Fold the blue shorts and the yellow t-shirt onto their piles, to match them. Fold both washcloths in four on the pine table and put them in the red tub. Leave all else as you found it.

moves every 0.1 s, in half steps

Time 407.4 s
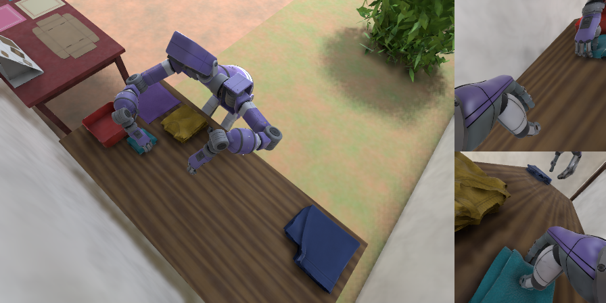C563 R401793402499600500575501434027t515520625i521562625m504562625r487563621e381763486 L476758359500600500588500548031t515476624i521430626m504430625r488430621e563740390

Ri500495500m500495500r500495500
Ri500495500m500495500r500495500
Ri500494500m500495500r500495500
Ri500494500m500494500r500495500
Ri500493499m500494499r500495500
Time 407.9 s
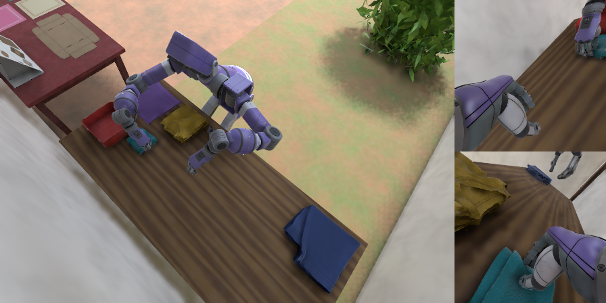C563 R401792402499600500575501434021t515519625i521555626m504555626r487555622e381763486 L476758359500600500588500548031t515476624i521430626m504430625r488430621e563740390

Ri500493499m500494499r500495500
Ri500493498m500494499r500495500
Rm500494499r500494500
Rt501515498i499494498m500497499
Rt502528493i498488495m501495496
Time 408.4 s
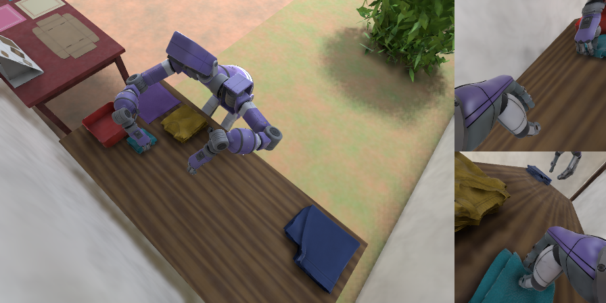C563 R402792402500600500575500434015t515519625i522550625m504549626r487548622e381763486 L476758359500600500588500548031t515476624i521430626m504430625r488430621e563740390

Rt503540487i497481492m501491495
Rt504540485i497480490m501490495
Rt504535486
R498510501t504536485i497480489m501488494
R497510503m501487494
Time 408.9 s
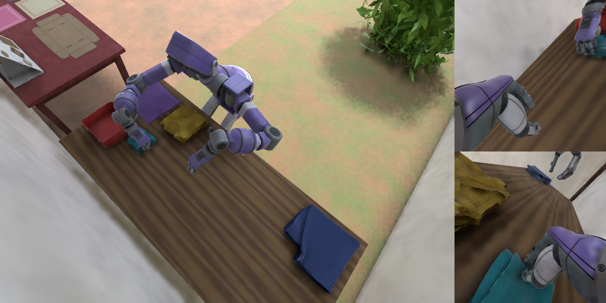C563 R401793402500600500575500434005t515529624i522549625m504550626r487547622e381763486 L476758359500600500588500548031t515476624i521430626m504430625r488430621e563740390

R497508503
Rt504535486i497478489
R497508503
hold
Rt504535485
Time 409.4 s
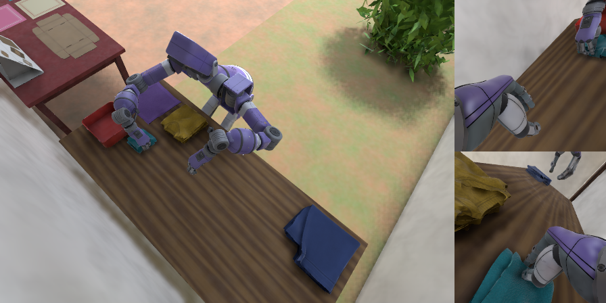C563 R401793403500600500575500434004t515530624i521550626m502549626r487547622e380763487 L476758359500600500588500548031t515476624i521430626m504430625r488430621e563740390

R495510503
hold
hold
R495508503
R494508505
hold
